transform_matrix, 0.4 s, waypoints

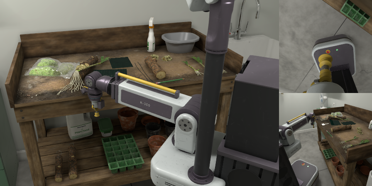R 539 -8 503, 0 0 -100, -1 -100 0, 40. Camera -228 923 1242, 44 -77 -46, -87 -49 -1
matrix: 1.000 -0.006 0.001 0.539 -0.006 -1.000 0.002 -0.008 0.001 -0.002 -1.000 0.503; gripper: 0.040

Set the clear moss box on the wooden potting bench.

matrix: 1.000 -0.006 0.002 0.539 -0.006 -1.000 0.003 -0.008 0.002 -0.003 -1.000 0.408
